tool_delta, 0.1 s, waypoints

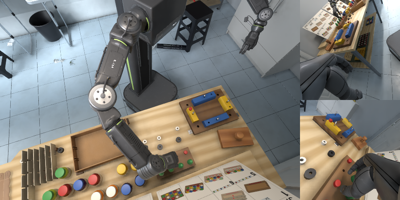R 77 783 78, 0 100 0, 94 0 35, 18, tips 12 18 104, 13 61 105, 5 36 62, -9 34 55, -18 33 50. L 585 770 738, 1 100 0, 44 -1 90, 50, tips 13 -8 105, 20 -71 105, 5 -70 106, -8 -34 55, -18 -33 50. Base. Camera 845, -1 90 44, 100 1 0

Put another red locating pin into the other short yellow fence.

R501500508500500500500t500500500i500500500m500500499r500500499l501500499 L500500500500500500501t500500500i500500500m500500500r500500500l500500500 B500500500
